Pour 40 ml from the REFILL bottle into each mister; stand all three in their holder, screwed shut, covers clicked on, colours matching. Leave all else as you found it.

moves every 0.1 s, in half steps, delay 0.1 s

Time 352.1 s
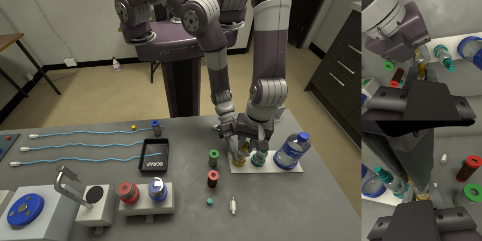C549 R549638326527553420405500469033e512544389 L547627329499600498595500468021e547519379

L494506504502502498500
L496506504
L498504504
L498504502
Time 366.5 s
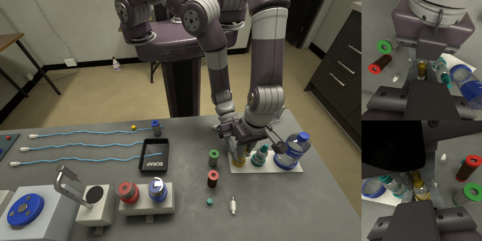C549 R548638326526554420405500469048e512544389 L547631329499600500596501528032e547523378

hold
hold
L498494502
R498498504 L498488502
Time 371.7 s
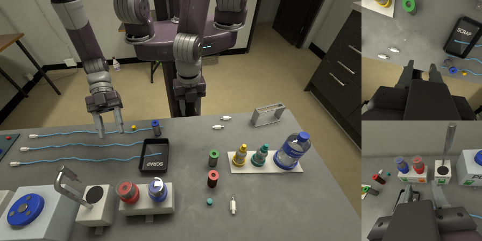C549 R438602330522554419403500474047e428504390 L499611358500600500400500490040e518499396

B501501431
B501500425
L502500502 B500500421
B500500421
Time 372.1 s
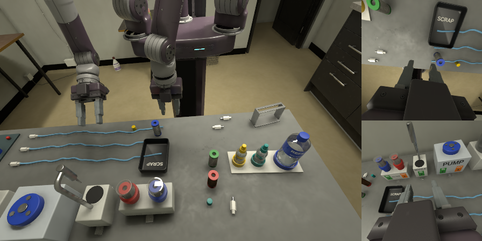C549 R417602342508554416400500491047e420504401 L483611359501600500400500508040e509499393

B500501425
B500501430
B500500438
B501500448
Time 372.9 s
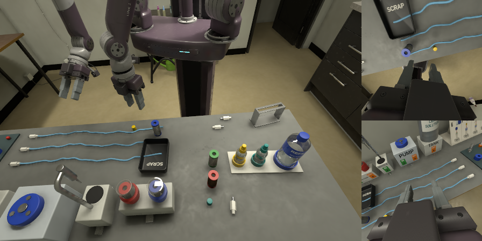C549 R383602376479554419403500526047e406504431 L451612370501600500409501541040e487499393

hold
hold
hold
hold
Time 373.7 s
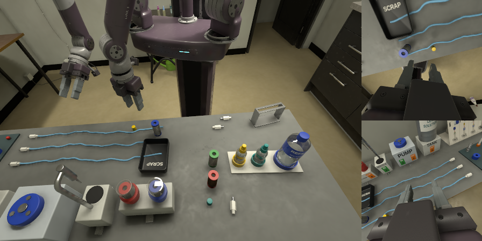C549 R383602376478554419403500526047e406504431 L450615370501600500409501542040e485501392

L456588510500506502500
L458584510500506502500
L468566508498506502500
L480542505498504502500
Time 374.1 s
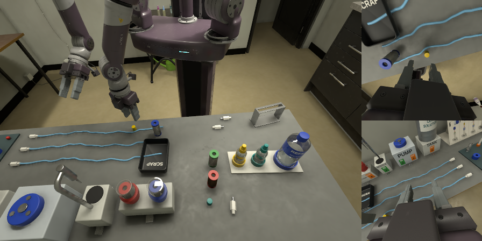C549 R383602376478554419403500526047e406504431 L441632372501600501411500546040e476516390

L492518504
L498506502
hold
L502498500
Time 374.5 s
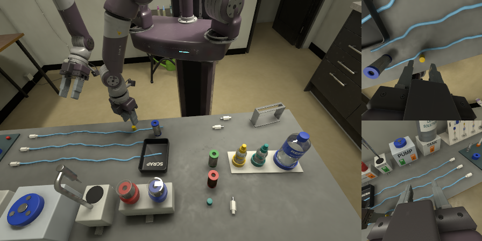C549 R383602376478554419403500526047e406504431 L438638373500600500412500547040e473522391

hold
hold
L502510500500500500494
L500526500500500500490
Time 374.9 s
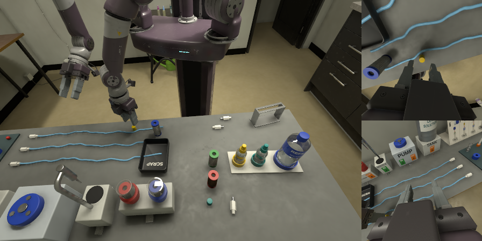C549 R383602376479554419403500526047e406504431 L438638372500600500412500547040e473523390

L500544500
L502554502
L502544502
L502526502
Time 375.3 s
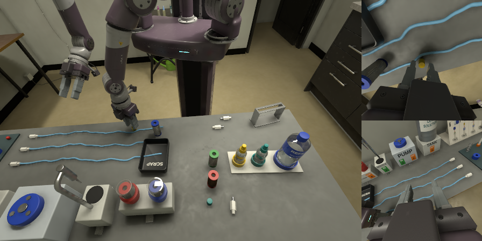C549 R383602376479554419403500526047e406504431 L438646372500600500412500547030e471530390

L502512502
hold
L502498500
L502498500500500500470
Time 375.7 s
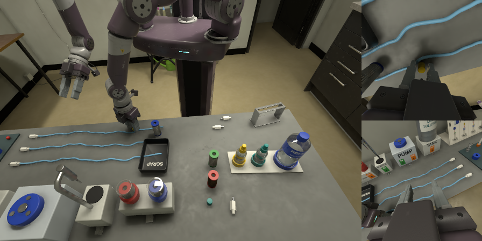C549 R383602376479554419403500526047e406504431 L438650373500600500412500547030e470533389

L502498500
hold
hold
hold
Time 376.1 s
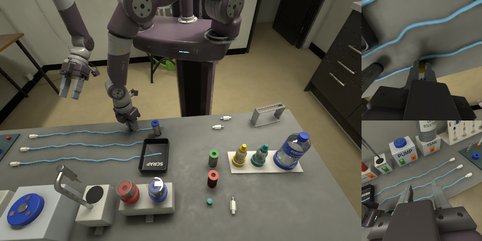C549 R383602376479554419403500526047e406504431 L438650372500600500412500547017e470533389

hold
L502490502
L504478500
L516454495500494500500
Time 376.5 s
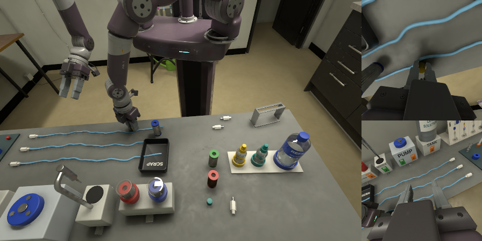C549 R383602376479554419403500526047e406504431 L438649372500600500412500547017e471531389

L530432490500488500500
L549414483500480500500
L565402476502472500500
L577398472502466500500
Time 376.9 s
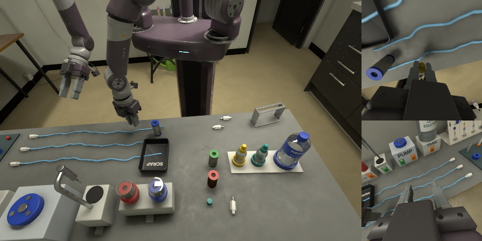C549 R383602376479554419403500526047e406504431 L443637370499600500409500540017e475520389

L582402470500464498500
L590420465500464498500
L600444463502464498500
L614470456502464498500
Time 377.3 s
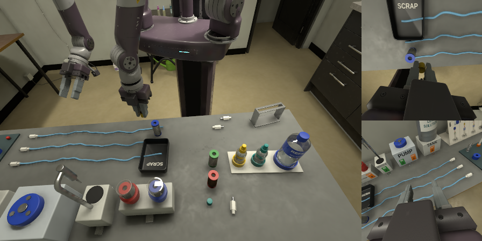C549 R383602376479554419403500526047e406504431 L461616363498600500401498514017e494499386

L624488451500464496500
L628498451500464496500
L628500451500464498500
L628498451498464498500
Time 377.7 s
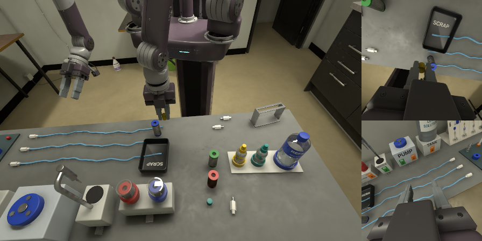C549 R383602376479554419403500526047e406504431 L483614354499600501400499491017e504496381

L630500451498464498500
L628500451500464498500
L630500451500464496500
L628500451500464496500
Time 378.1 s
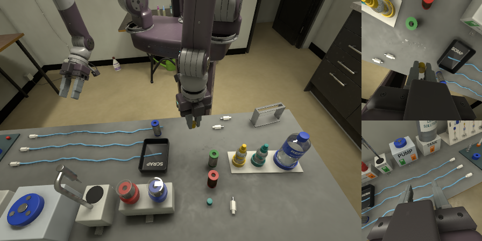C549 R383602376479554419403500526047e406504431 L508614344498600501406498466017e520495375

L628500451500464498500
L622500453500466498500
L614500458498468496500
L588500467498476496500
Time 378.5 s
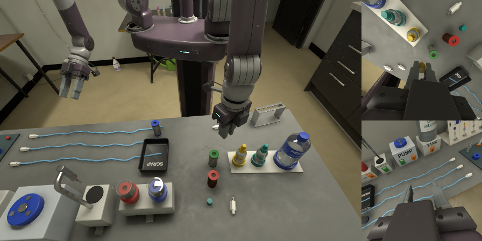C549 R383602376479554419403500526047e406504431 L534614334498600501417499444017e535497369

L559498479500484498500
L530498490500492498500
hold
hold
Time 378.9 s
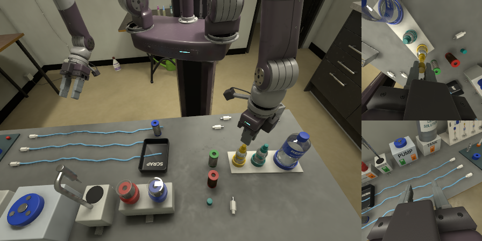C549 R384602376478554419403500526047e406504431 L547614329499600500425500434017e542499367

hold
hold
hold
hold
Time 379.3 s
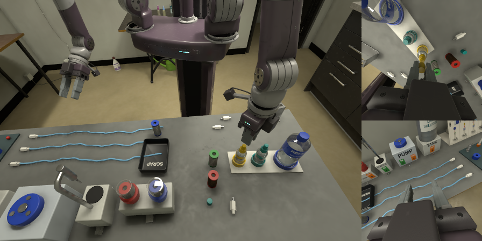C549 R383602376478554419403500526047e406504431 L547614329500600500425500434017e542499367

L498498502
hold
hold
hold
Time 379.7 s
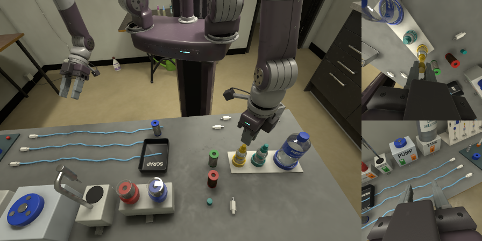C549 R384602376478554419403500526047e406504431 L547614329500600500425500434017e542498367

L500504502
L500510502
L498516502
L498520502
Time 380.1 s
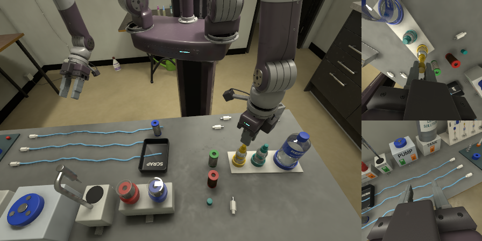C549 R384602376478554419403500526047e406504431 L547616329500600500425500434017e542500366

L498520502
L500514502
hold
hold
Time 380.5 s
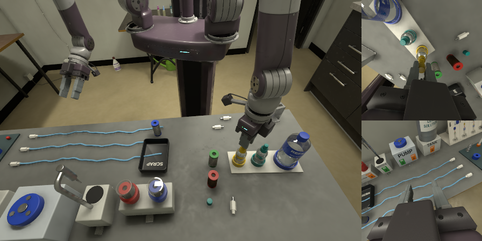C549 R383602376478554419403500526047e406504431 L546619329500600500425500434017e542502365

hold
L500500502
hold
L500502502
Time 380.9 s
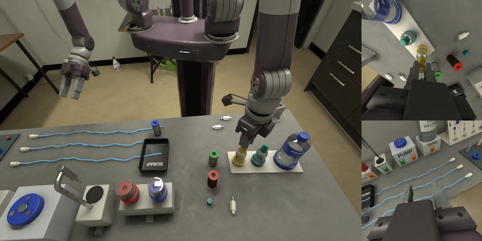C549 R383602376478554419403500526047e406504431 L546620329500600500425500434017e542502365

L500502502
L500502502
L502502502
L502502502
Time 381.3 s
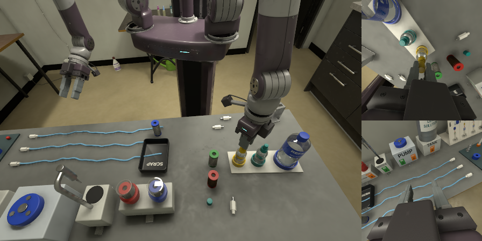C549 R384602376478554419403500526047e406504431 L546620329500600500425500434017e542503364

L500502502
L500504502
L500506502
L500508502
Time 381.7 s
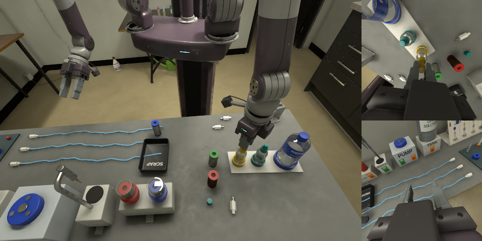C549 R383602376478554419403500526047e406504431 L546621329500600500425500434017e542504364

L500508502
L500508502
L502508502
L502506502
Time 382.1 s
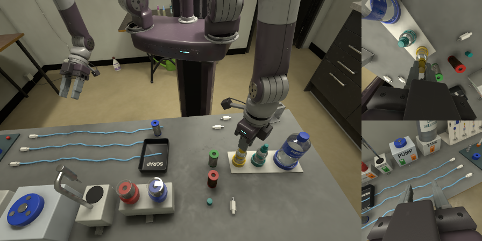C549 R384602376478554419403500526047e406504431 L546623329500600500425500434017e542505363

L500498502
hold
hold
hold
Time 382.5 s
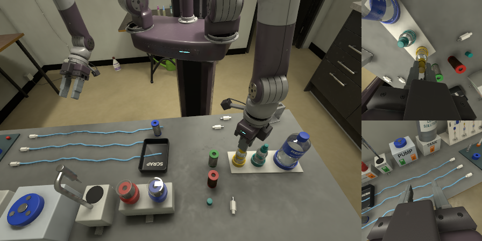C549 R383602376478554419403500526047e406504431 L546623329500600500425500434017e542505363

hold
hold
hold
hold
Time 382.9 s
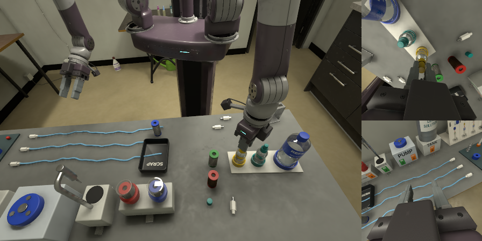C549 R383602376478554419403500526047e406504431 L546623329500600500425500434017e542505363

hold
hold
L500504502
L500510502
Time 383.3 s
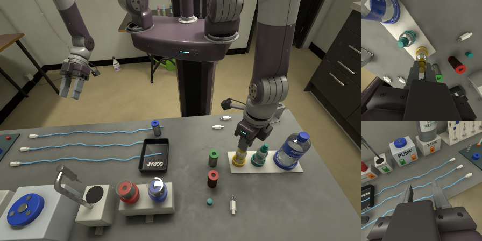C549 R384602376478554419403500526047e406504431 L546623329500600500425500434017e542505363

L502514504
L502516504
L502510502
L500512502
